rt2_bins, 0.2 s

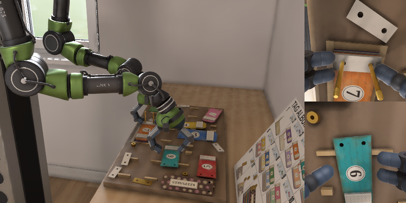R 520 -80 67, 2 -7 -100, -100 -7 -1, 50, tips 0 -34 131, 12 33 132, -12 33 132. L 395 173 36, 2 1 -100, 100 1 2, 45, tips 0 31 130, 12 -31 131, -12 -31 131. Base. Camera 638 -930 583, -19 91 -37, 98 21 1

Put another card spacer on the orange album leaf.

0 128 127 116 128 128 128 153 128 128 128 128 128 128 128 128 128 129 128 129 128 128 128 151 128 131 130 128 126 131 128 126 131 128 128 128
